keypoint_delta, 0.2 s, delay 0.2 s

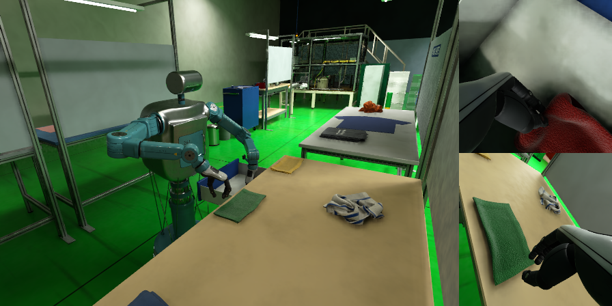R -60 523 930, 0 100 0, 100 0 -2, 23, tips 15 27 124, 21 66 125, 4 66 125. L 132 750 1452, 33 81 48, 46 -58 67, 3, tips 14 -30 125, 21 -48 125, 4 -48 124. Base. Camera 1435, -1 34 94, 100 3 0

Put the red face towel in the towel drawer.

R500500500505500500496500500t500500500 L500500500504494507496505495t501502499i500483500m500486500 B500500500
